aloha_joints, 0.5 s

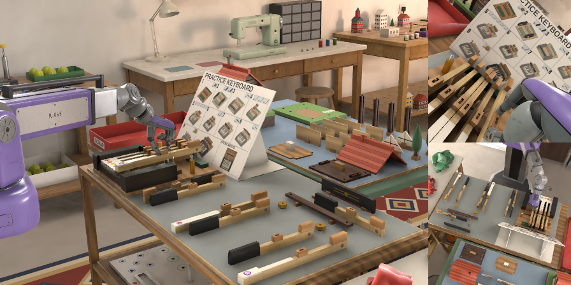R joints -38 83 95 -25 -50 41, 617 382 98, 5 -1 -100, 99 14 5, 5, tips 16 29 121, 16 65 123, 7 33 70, -8 29 64, -17 31 56. Torso joints 687. Base. Camera -21 -1326 714, 41 86 -31, 90 -44 -4
[-0.666, 1.444, 0.095, -0.444, -0.877, 0.712, 0.06, 0.016, 0.029, 0.121, 0.016, 0.065, 0.123, 0.007, 0.033, 0.070, -0.008, 0.029, 0.064, -0.017, 0.031, 0.056, 0.687, 0.000, 0.000, 0.000]

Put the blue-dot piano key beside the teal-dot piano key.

[-0.665, 1.423, 0.096, -0.450, -0.859, 0.734, 0.00, 0.016, 0.040, 0.118, 0.017, 0.054, 0.120, 0.007, 0.032, 0.071, -0.009, 0.029, 0.062, -0.017, 0.031, 0.057, 0.687, 0.000, 0.000, 0.000]
